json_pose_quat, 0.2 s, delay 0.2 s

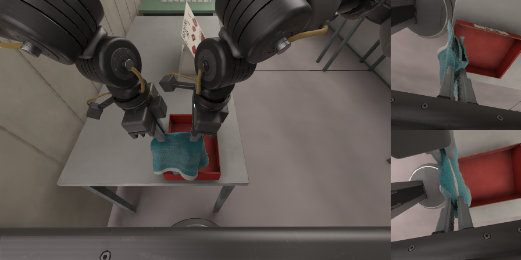R 357 1 1086, 0 23 -97, 100 0 0, 8. L 357 86 1086, -1 -23 -97, 100 -1 -1, 8. Base. Head 0 55. Camera 122 0 1440, 57 0 -82, 0 -100 0
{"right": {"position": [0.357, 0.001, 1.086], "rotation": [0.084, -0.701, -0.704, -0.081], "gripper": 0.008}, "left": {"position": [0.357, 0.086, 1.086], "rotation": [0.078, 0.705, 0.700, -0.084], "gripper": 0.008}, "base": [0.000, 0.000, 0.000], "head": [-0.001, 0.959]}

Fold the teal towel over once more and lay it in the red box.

{"right": {"position": [0.373, 0.007, 1.060], "rotation": [0.092, -0.702, -0.703, -0.073], "gripper": 0.006}, "left": {"position": [0.372, 0.093, 1.060], "rotation": [0.072, 0.704, 0.700, -0.092], "gripper": 0.004}}
